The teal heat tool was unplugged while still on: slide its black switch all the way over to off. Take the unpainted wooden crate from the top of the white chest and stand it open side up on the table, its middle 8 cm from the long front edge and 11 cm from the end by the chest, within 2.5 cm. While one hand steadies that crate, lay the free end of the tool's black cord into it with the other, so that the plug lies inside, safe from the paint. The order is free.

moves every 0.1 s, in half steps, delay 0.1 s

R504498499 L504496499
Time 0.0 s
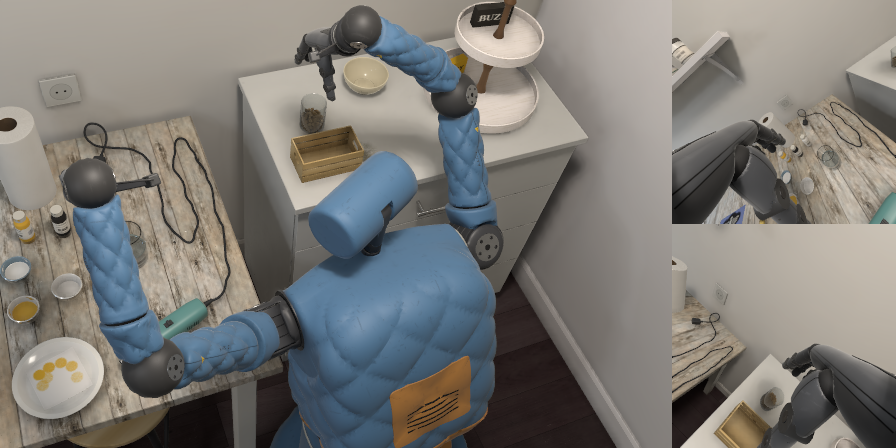C554 R507755524500600500451500587096t517487622i529606624m506607625r482607621e578756518 L418758434500600500549500413096t517513622i529394623m506393625r482393621e450767367

R503500500 L503498500
Re501498504 Le496496499
Re504494507 Le496492493
Re506492509 L504498499e494490489
R503500500e508490511 Le493488487
Re511486511 Le492484483
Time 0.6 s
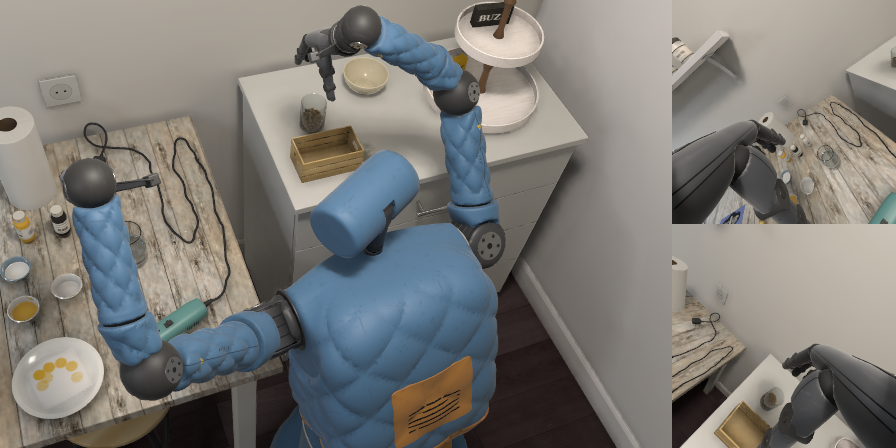C554 R507755524501600500451500587096t517487622i529606624m506607625r482607621e579755519 L418758434500600500549500413096t517513622i529394623m506393625r482393621e450766365

Re511484511 Le492482480
Re511482511 L501498499e492480480
Re513482510 Le492480480
Re513480507 Le492480480
Re513480507 Le492480483
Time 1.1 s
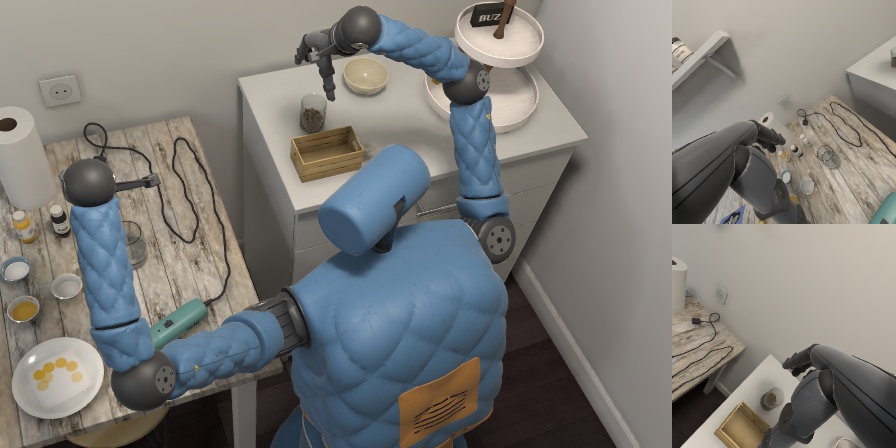C554 R507755524501600500451500587096t517487622i529606624m506607625r482607621e583749521 L418758434500600500549500413096t517513622i529394623m506393625r482393621e449761358

Re511480506 Le492480483
Re510480507 Le492478483
R504498499e510482504 Le493480484
Re508484503 L504496499e494482489
R503498500e506488503 Le494486491
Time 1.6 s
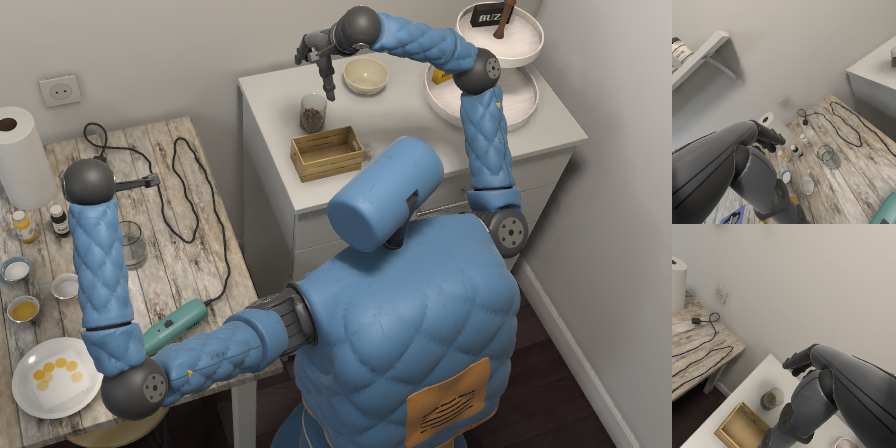C554 R507755524501600500451500587096t517487622i529606624m506607625r482607621e587743522 L418758434500600500549500413096t517513622i529394623m506393625r482393621e447756353

Re504488501 Le496488493
R504496499 L503496497
R506494497e500496500 Le499494499
hold
L504494499
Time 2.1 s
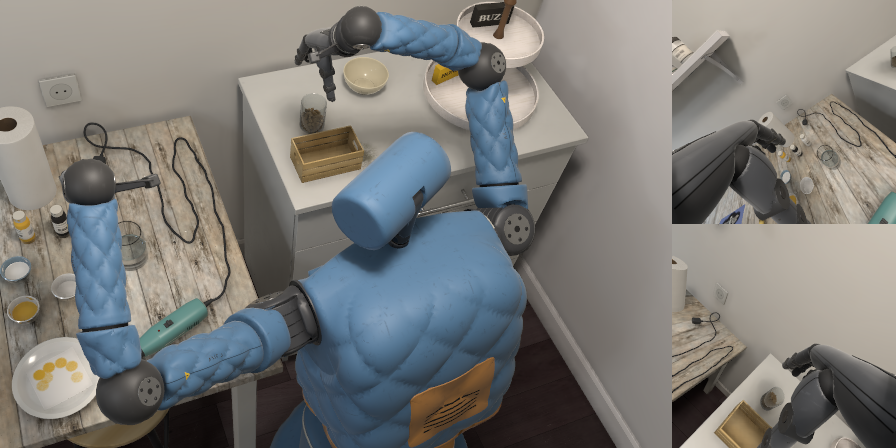C554 R508756524501600500451500587096t517487622i529606624m506607625r482607621e589740522 L418758434500600500549500413096t517513622i529394623m506393625r482393621e446753351

hold
hold
hold
R503496497 Lt501500500i500499500
Lt524485503i501493497m500495499r500499500
Lt552456495i502478488m500484496r499490497
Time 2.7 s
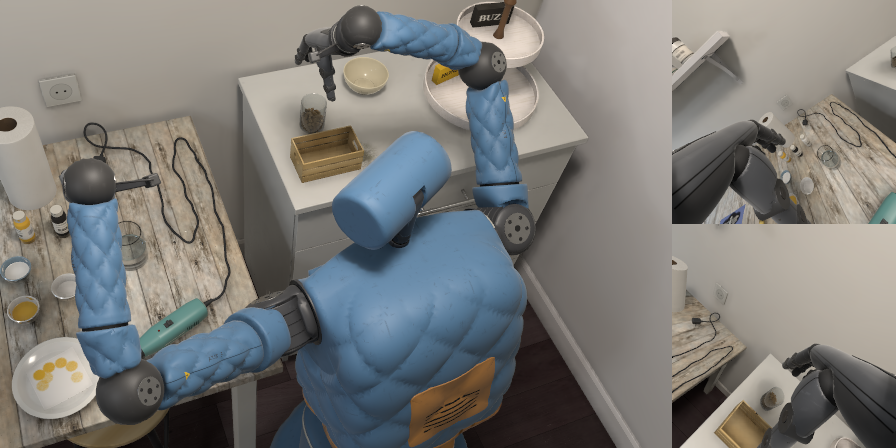C554 R507755524501600500451500587096t517487622i529606623m506607625r482607621e589740522 L418758434500600500549500413096t518512622i529394623m506393625r482393621e446753350

Lt559426476i504469479m500468489r498480491
Lt532410457i503471477m500466485r497475486
Lt493422456i502484485m500472482r497475481
Lt477452472m500487489r498483486
Lt486484491m500493493r499494495
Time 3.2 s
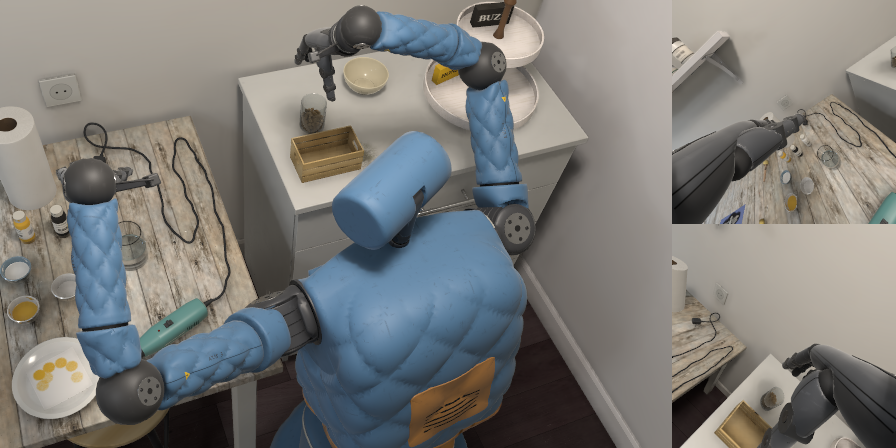C554 R507755524501600500451500587096t517487622i529606624m506607625r482607621e589739522 L418758434500600500549500413035t574409580i533362603m506352607r479363604e446753350

Lt495501503i499508507m500509507r500504504
Lt495516511i496539523m500550521r504536519
Lt485529513i492572523m500593502r507580508
Lt472540506i493573512m500592464r508590473
Lt468541497m500557454r505563449
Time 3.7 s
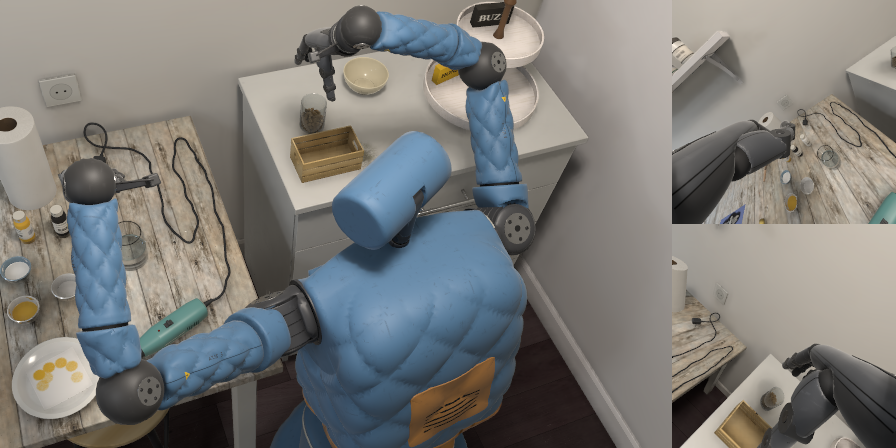C554 R507755524501600500451500587096t517487622i529606624m506607625r482607621e589739522 L418758434500600500549500413000t554419587i527416628m506421620r484417619e446753350

Lt475530493
R503498500 Lt486516496
Lt490505494i500497501m500500495r500501494
R501500496t500503501i500497501m500496500r500496500 L504500499500502500500t491504493m500500496
R497508489497500503500t500504501i500496501m500495500r500495500e504496499 L504508496501506501500t491504495
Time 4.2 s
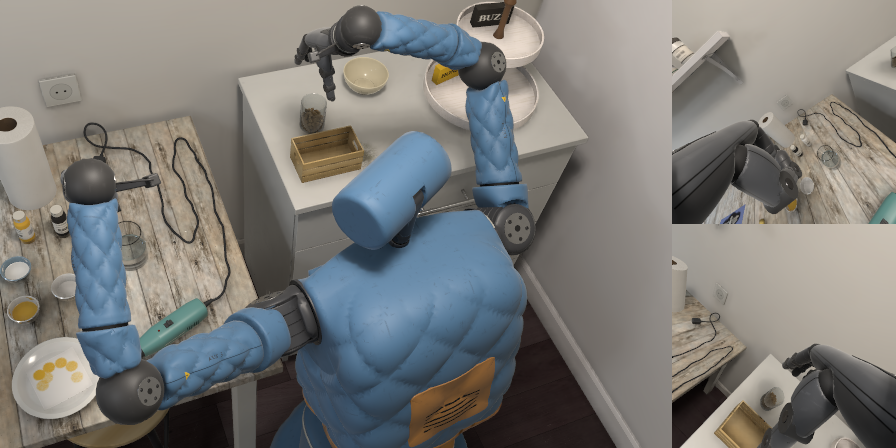C554 R507755524501600500451500587096t517487622i529606624m506607625r482607621e589740522 L418758434500600500549500413000t534453587i523460621m506456577r487460568e446753350

R490520476496498507500t500504501m500495500e507494499 L506520492503512500500t492504494i501490504
R482534462493496510500t500502501i500497501m500500501r500498500e500506506 L510536490504520499500t492505496i501488504
R473550450490496513500t500501500i500499500m500499500r500499500 L511546489507528499500t492505494
R465560442489496514500m500499500 L511552489507532499500t493504497i501487505
R464564435489494517500 L514554489506532500500t493504495i501485506
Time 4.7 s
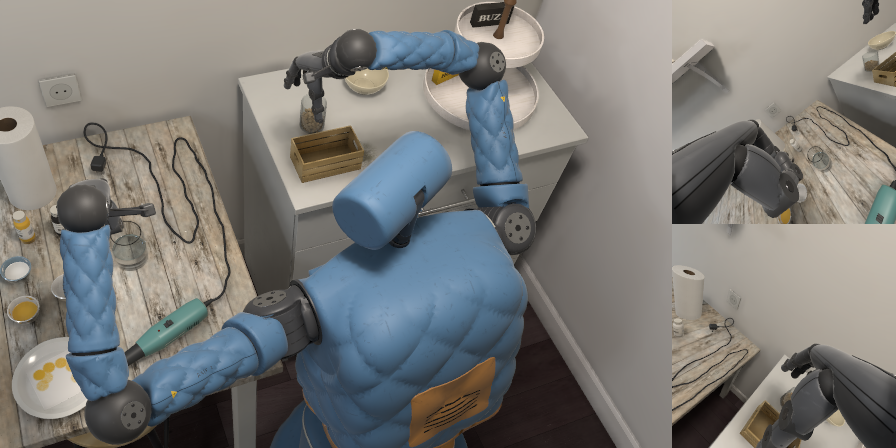C554 R501765514492600494449501586094t517491623i529601625m506602625r483601621e589740523 L419768432501600505532504405000t534456585i523464619m506456575r487460567e441766348

R464566432487494518500 L514552489506530500500t493504496
R465566433486494517500 L514552486506532500500t494505496i501484506
R464566435487494515500 L511554486506532500500
R461568435487494515500 L511554489506530497500i501483507
R461568435486494517500 L513554487506530497500t494505495
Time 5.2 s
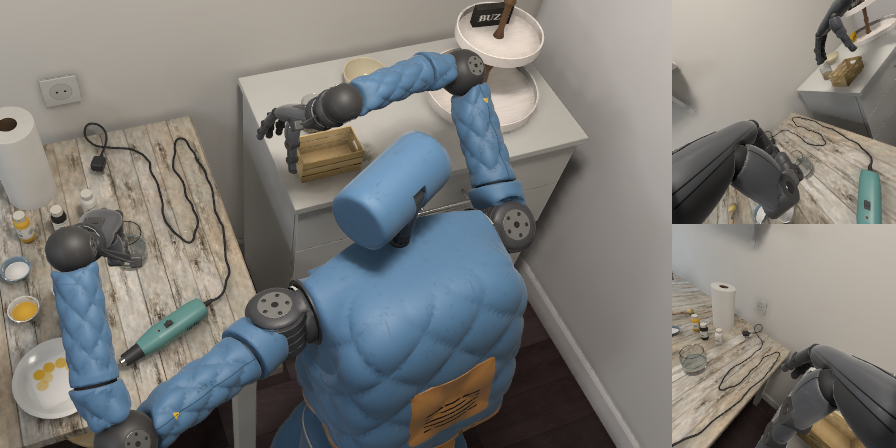C554 R490785495478596481444503583093t517492623i529601625m506601625r483601621e581749527 L422784429504599510502510401000t535457585i523464619m506456575r487460567e443779342

R464568435487494518500 L513554487506532500500
R464566435487494518500 L511552489506532500500t495506495
R462568433486494517500 L510554487507532499500t497503497
R462568433487494515500 L510554487507532499500t498501498i500499500
R461568435489496517500e446544485 L513552487506532500500i500501499
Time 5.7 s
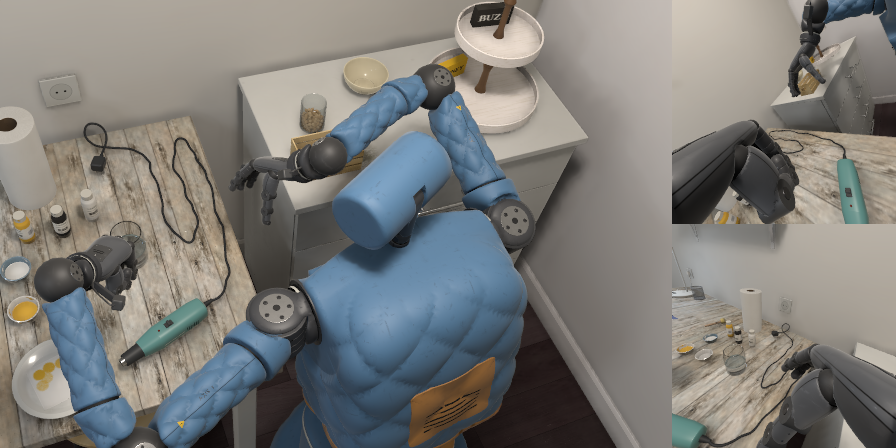C554 R478804476464587467438504579093t517492623i529601625m506601625r483601621e568760527 L425800426509599515472517406000t530459582i524448625m506456575r487460567e447784337

R461568435487496518500e446556485 L513552487506532500500t497500498i500502499
R462568433487494518500e445582487 L511554489507532499500t497499498i500502499
R464568435489494517500e446586480 L511554489507530499500i500503499
R464566438489494517500e453600478 L511552489506530500500t498498498i500502500
R466560443487496515500e463618477 L511550489506530500500t499498499i500502500
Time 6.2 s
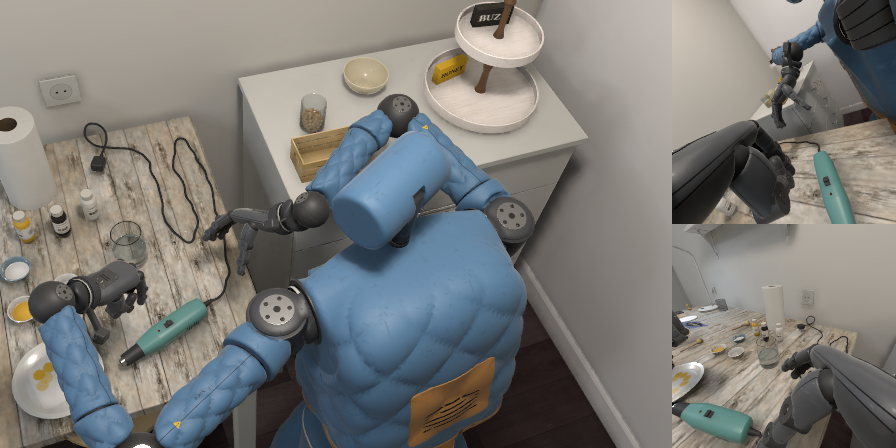C554 R466824457453576455433503575093t517492623i529601625m506601625r483601621e553778523 L428816423515597517445523420000t526459581i524451624m506456575r487460567e448788336

R472550452490496513500e476618476 L510546490506528500500i500503499
R480534466494498508500e487588479 L509532492506520500500t499499499i500501500
R490520479496498507500 L506520494503512500500
R497508491 L503508497500506500500
Lt499499500i500501500
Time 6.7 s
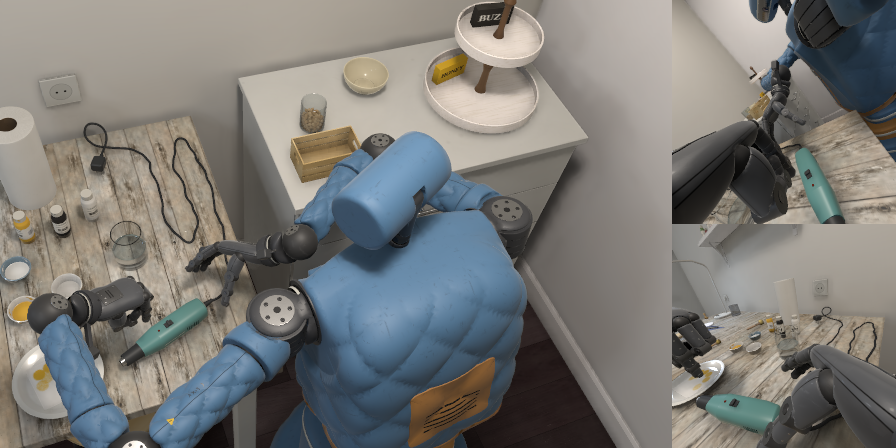C554 R459834447448568448431502572093t517492623i529601625m506601625r483601621e547803517 L430826421519596518431526433000t524457581i524452624m506456575r487460567e446790338

L503496500i500501500
hold
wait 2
R504494499 L504494499
hold
hold
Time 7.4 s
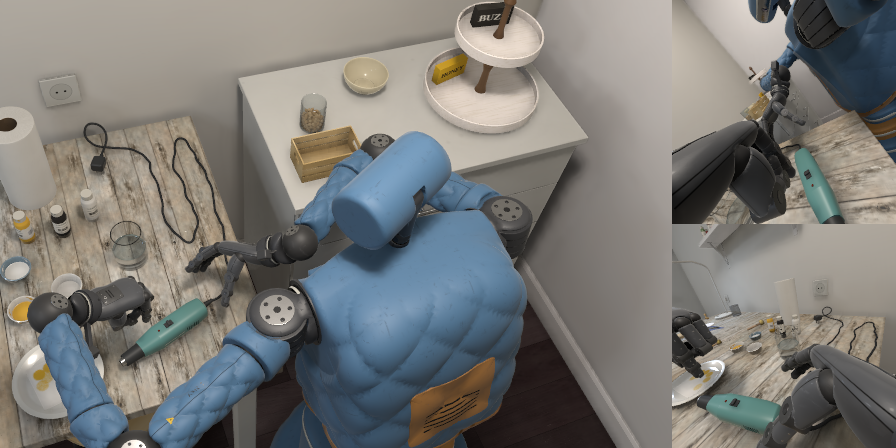C554 R459834447448568449431502572093t517492623i529601625m506601625r483601621e547803517 L430826421519597518430526433000t523456581i523453624m506456575r487460567e446790338

hold
R497506494t500502501i500496500m500497500r500496500e496516493 L504504501
R490516487t500508501i499490500m500491500r501491500e493530484 L506514503
R485522484t500510500i499488500m500488500r501488500e492542477 L507518501
R483524483t500509499i499488500m500488500r501488500e492550474 L508516503
R483524480t500508499i499488500m500488500r501488500e492550472 L507516504
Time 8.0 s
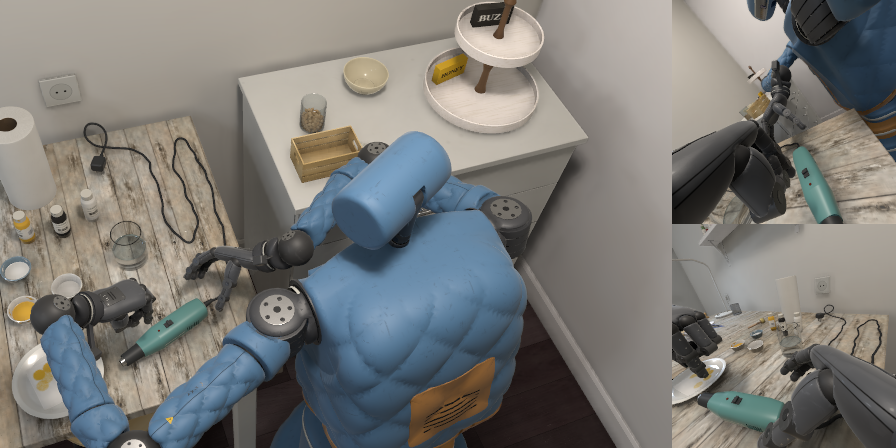C554 R457838445448568448431502572077t517499625i528592625m506594625r483593621e546809514 L431828421519597518431526433000t523456581i523453624m506456575r487460567e446790338

R483526480t499511500i499488500m500488500r501488500e492538472 L507518504
R483526480t499512500i499488500m500488500r501488500e493536470 L508518503
R482524481501498501500t500512500i500495500m500493500r500495500e497540469 L507518501
R485522484t500510500i500495500m500495500r500495500e496530473 L506518503
R501500501500500500500t501500500m500499500r500497500 L501486499
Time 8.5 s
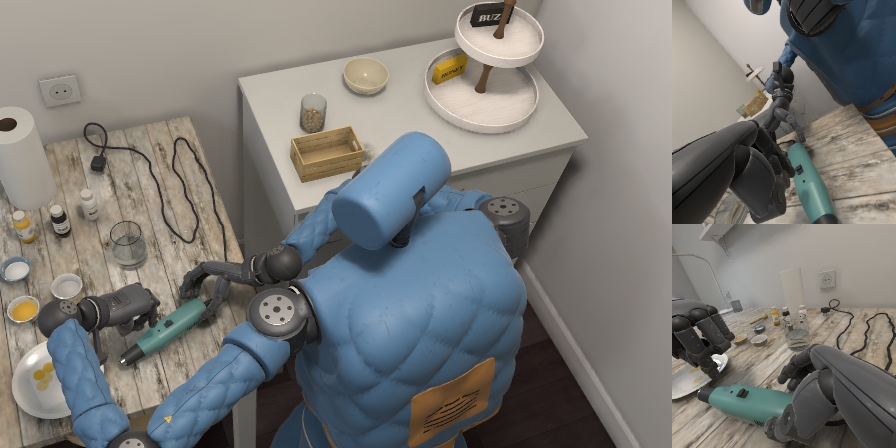C554 R452844441448568449431502572045t517515624i526575625m506576625r485576621e544818507 L432835423519596518431526433000t523456581i523453624m506456575r487460567e446790338

Rt500501500i500495500m500497500
Rt500501500m500497500
L503498500
Rt500503500
R503498500t500503499e497492500
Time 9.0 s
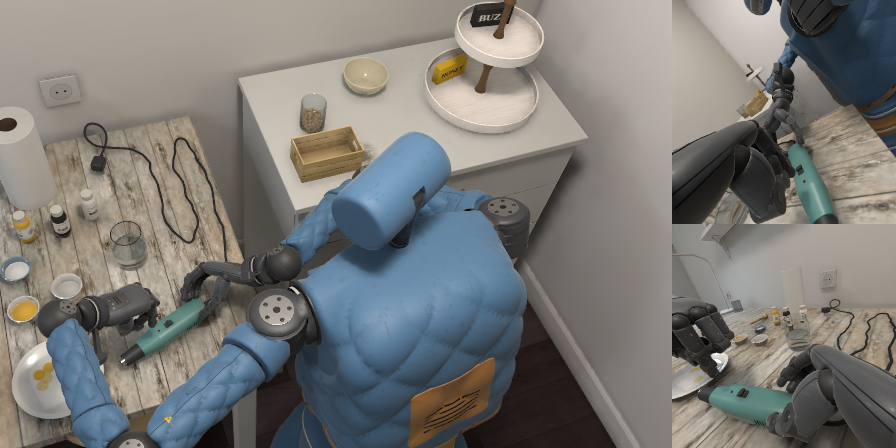C554 R452844441448568449431501572036t517519624i526570625m506572625r485573621e544818507 L432833422519596518431526433000t523456581i523453624m506456575r487460567e446790338

Re494482503
Rt500502499i500496499m500496499r501490500e493476504
Rt500501500i500500499m500499499r500499500
Ri500501500r500501500
hold
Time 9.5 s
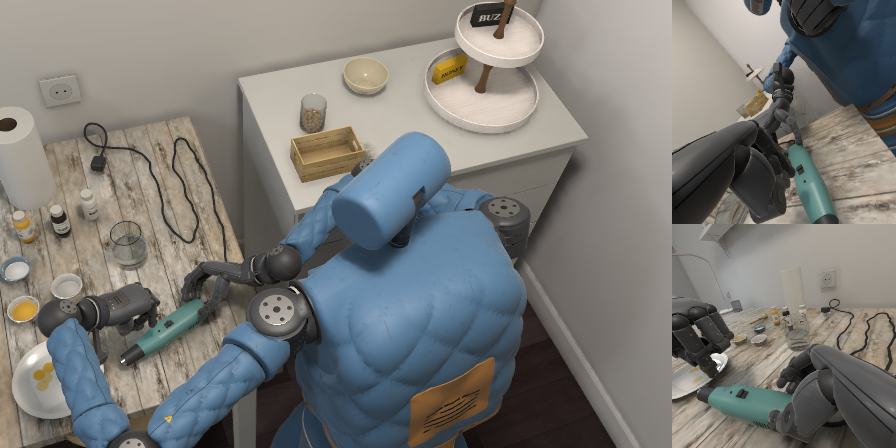C554 R452844441448568449431502572030t517522623i525568624m506570624r486568621e543815508 L432833422519596518430526433000t523456581i523453624m506456575r487460567e446790338

hold
hold
Rt500499501i500502500m500502501e499490501
Re493468504
Re489450506
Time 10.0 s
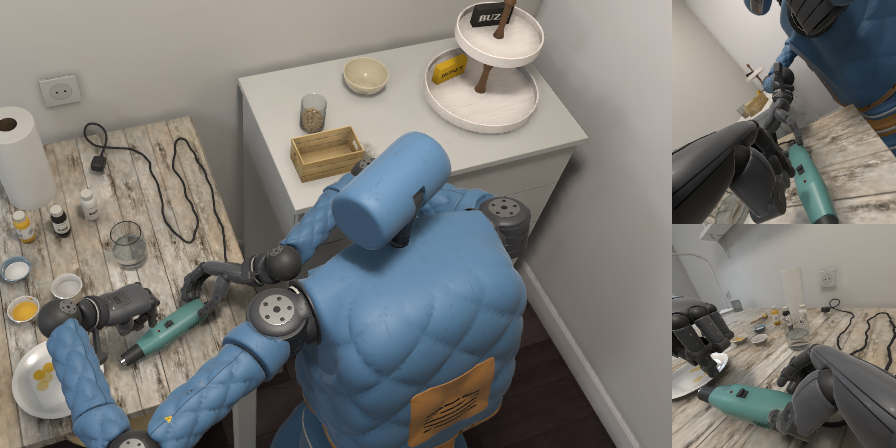C554 R452844441448568449431502572033t517522624i526571625m506572624r485572621e543814508 L432833422519596518431526433000t523456581i523453624m506456575r487460567e446790338

Re487446504
Re489446500
Re492456497
hold
hold
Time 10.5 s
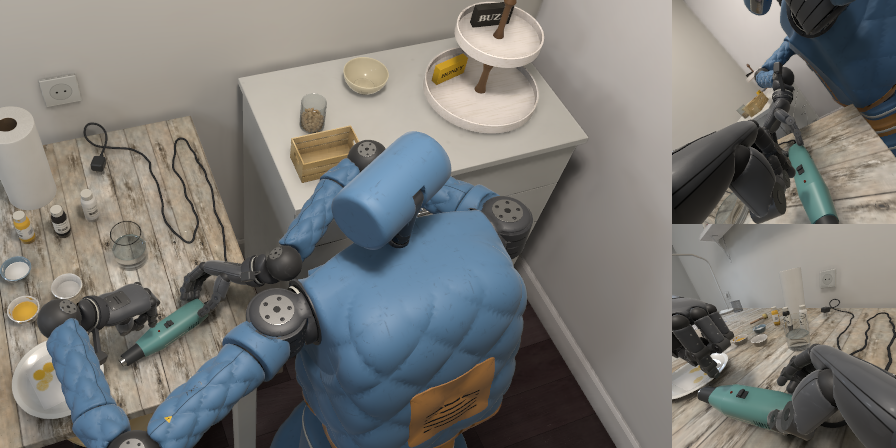C554 R452844441448568449431502572035t517521624i526572625m506573625r485572621e540800509 L432833422519596518430526433000t523456581i523453624m506456575r487460567e446790338

hold
Rt500494500i501506500m500506500r499506500
Rt500489500i501511500m500510500r499511500
hold
hold
hold
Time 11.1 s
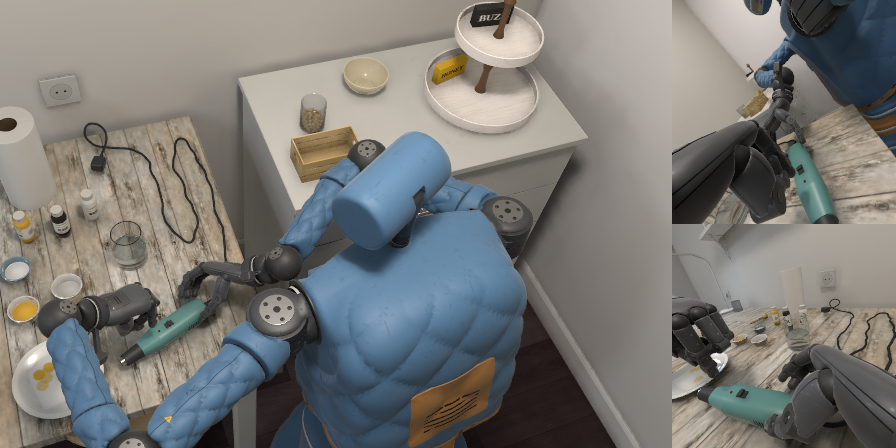C554 R452844441448568449431502572052t517513624i527581625m506581625r484581621e540800509 L432833422519596518430526433000t523456581i523453624m506456575r487460567e446790338

Rm500501500
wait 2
R499502496
R493510490503498497500e493516487
R489514486e492524483
R489514486503500497500e490524482
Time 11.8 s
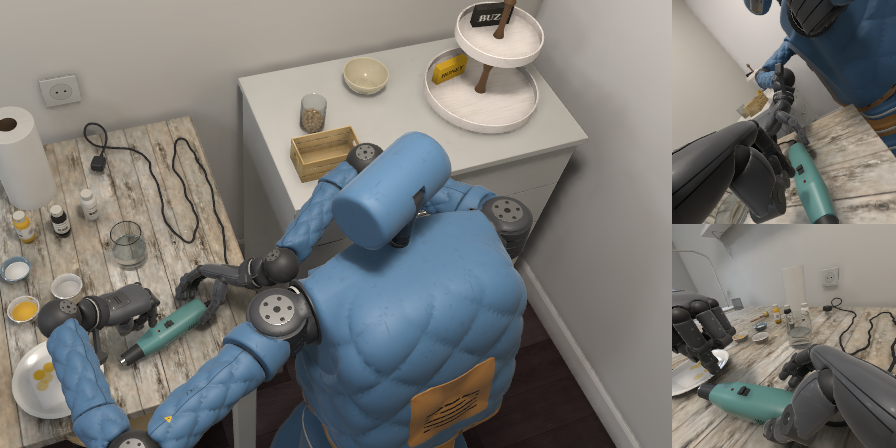C554 R451846439449570449430502572056t517510624i527583625m506583625r484583621e539801508 L432833422519597518431526433000t523456581i523453624m506456575r487460567e446790338

R494510489e494518486
hold
hold
hold
Ri500499500m500499500r500499500 L504508501
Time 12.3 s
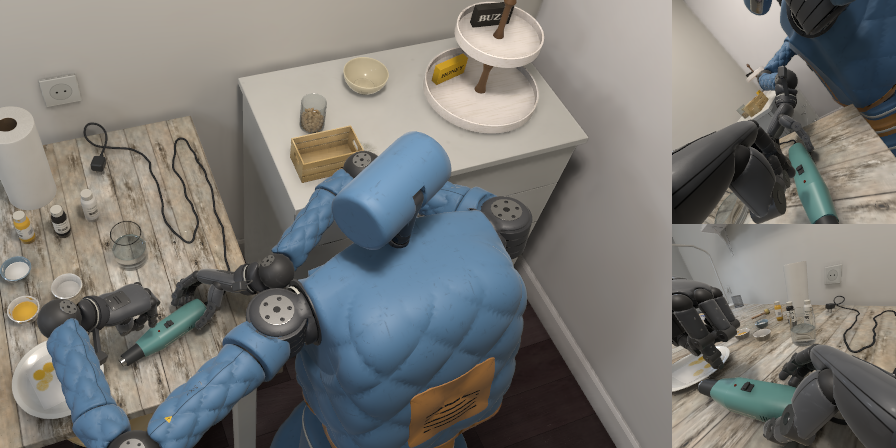C554 R449848438450571450430502572056t517510624i527583625m506583625r484583621e538805505 L432833422519596518430526433000t523456581i523453624m506456575r487460567e446790338

Rt500506500i499493500m500493500r501493500 L506516503
Rt500511500i499489500m500489500r501489500 L508520503
Rt500511500i499493500m500495500r501494500 L508520503500498500500
Rt500498500i500495500m500498500r500494500 L507518504
Rt500504499m500497499r500495500 L507516504
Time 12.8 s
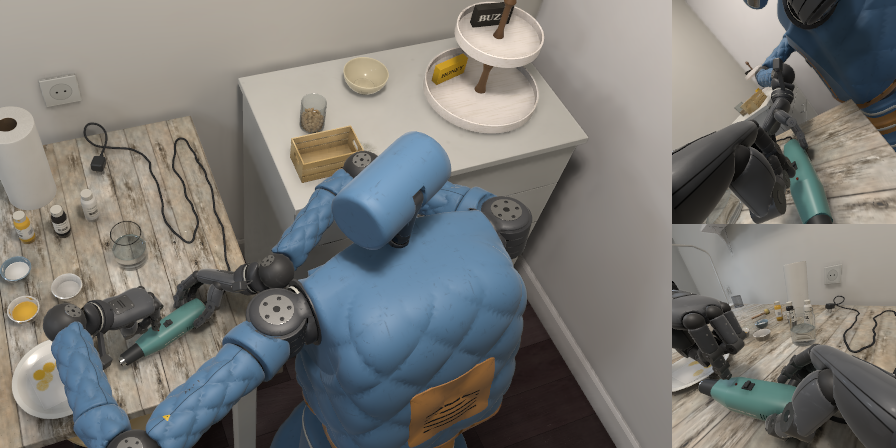C554 R449848438450571450430502572044t517516624i526575625m506577625r485574621e538805505 L433839423519596518431526432000t523456581i523453624m506456575r487460567e445790338

Rt501515497i499492498m500493498 L507512504
Rt502528493i499488497m500492497r500496499 L507506504
Rt502530493i499486497m500492498r500495498 L508504506
Rt502530493i499485497m500489498 L510504507
Ri499484497 L510502507
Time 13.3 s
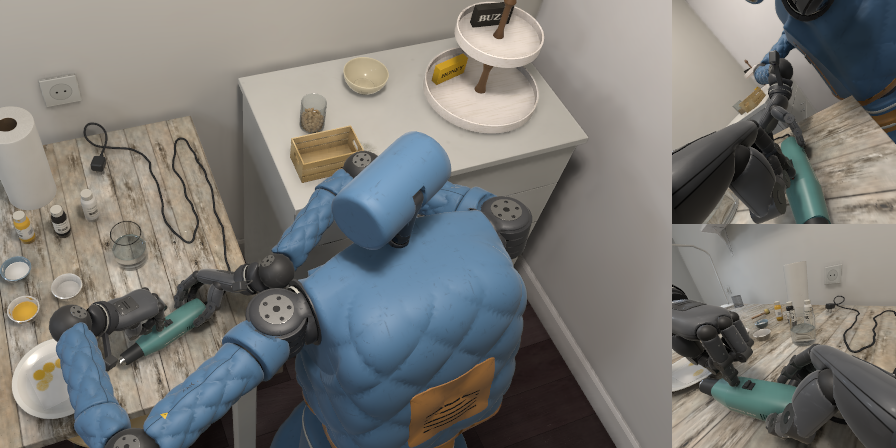C554 R449848438450571450430502572041t517517624i526573624m506576624r485572621e538805505 L434842425519596518431526432000t523456581i523453624m506456575r487460567e445790339

Ri499485497r500496499 L513498507
Rt502527493i499486497m500490497 L513498507
Rt502525494i499488497m500491497 L513498510
Rt502523495i499489498m500492498r500497499 L514498511i500499501
Rt501522496i499490498 L514498511
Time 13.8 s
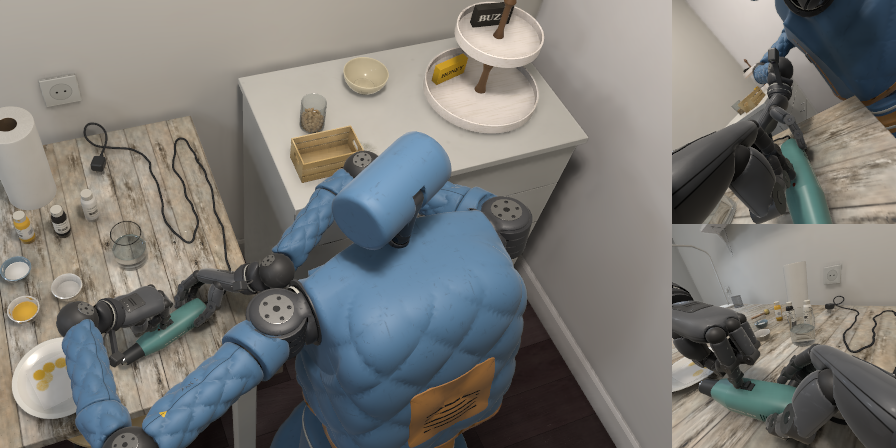C554 R449848438450571450431502572041t517517624i526573624m506575625r485572621e538805505 L437843427519597518431526432000t523456581i523458622m506456575r487460567e444790339

R501498496500498500500t501521496m500493498 L515498513
Rt502521496 L518498513i501494503
Ri499491498 L518498513i501490504
Rt503522496i499490498r500497500 L517500514t501498499
Rt503523495m500492498 Li501488506
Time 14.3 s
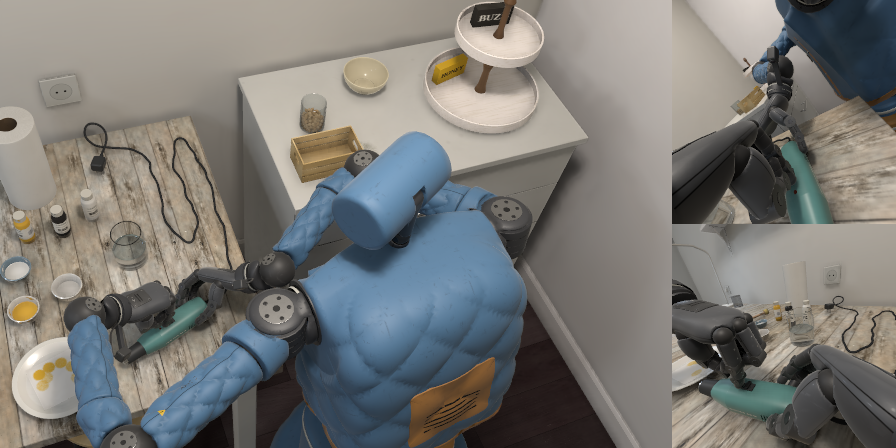C554 R450848439450571450430502572041t516517624i526573624m506575625r485572621e538805506 L439843430518597518431526432000t523458581i523465618m506456575r487460567e443790340

Rt503524495i499489498 L510498504i501485507
Rt503525495i499488498m500491498r500496499 L500494497t500498499i501486506
Rt503525494 L494484491
L487472484i501485505
L482466479i501491503
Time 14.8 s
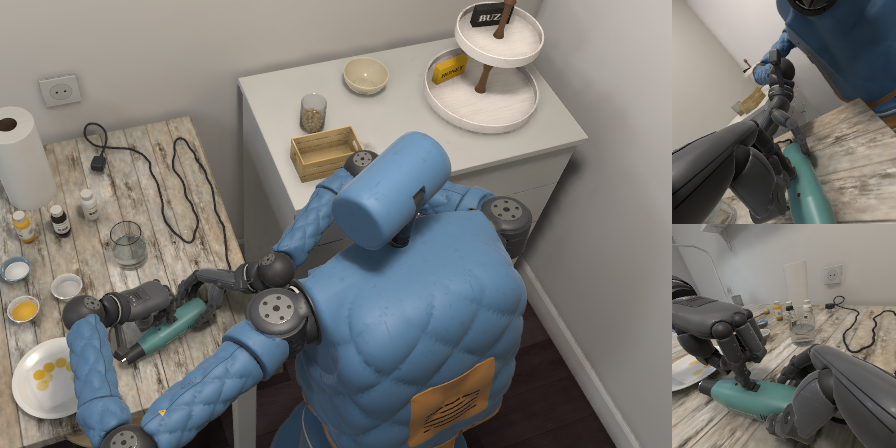C554 R449848438450571450430502572041t517517624i526573625m506575625r485572621e538805505 L439841430519597518431526432000t523457581i523454623m506456575r487460567e443790340

R501498499 L482466479i500499500
Rt502523495 L486470483i500504499
L493482490i499506498
hold
Rt501522496i499489498m500492498 Li500504499
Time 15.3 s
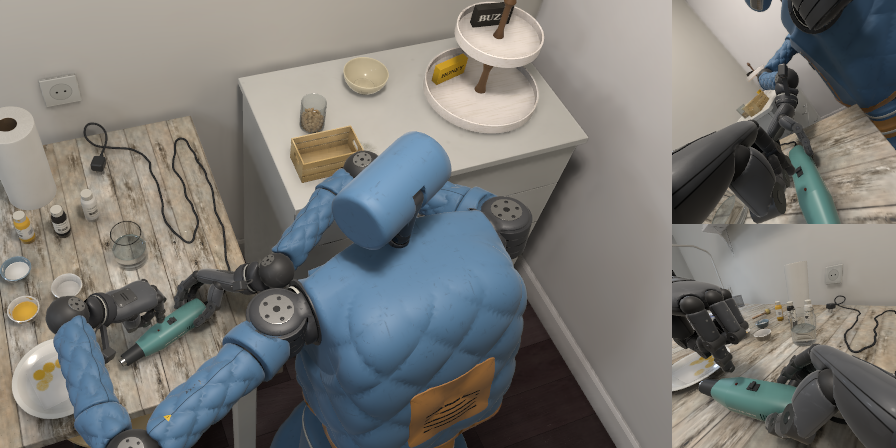C554 R449848438450570449430502571041t517517623i526573625m506575625r485572621e538805505 L434834425519596518431526432000t523456580i524450625m506456575r487460567e445789338

hold
hold
hold
hold
R501500499
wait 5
Rt500511498i500494499m500496499r500498500e501508499 L500490508500494503500
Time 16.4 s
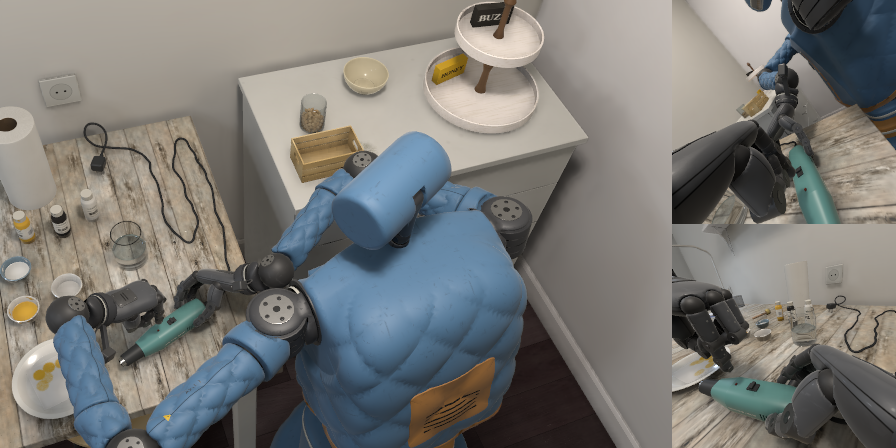C554 R449848438450570449430502571041t517517624i526573625m506575625r485572621e538805505 L434834425519596518431526432000t523456580i523453624m506456575r487460567e445789338

Rt500499500i500499500m500499500r500499500e501516499 L497480523500486503500e494506506
Ri500501500m500501500r500501500e501520499 L494468537499478501500
R503498500t500499500i500502500m500502500r500502500e504520499 L490460549499470501500
R506492503t500499500i500503500m500503500r500503500e506516500 L488456556500464503500
R510484504t500498500i500503500m500503500r500504500e507514504 L488454559501464501500
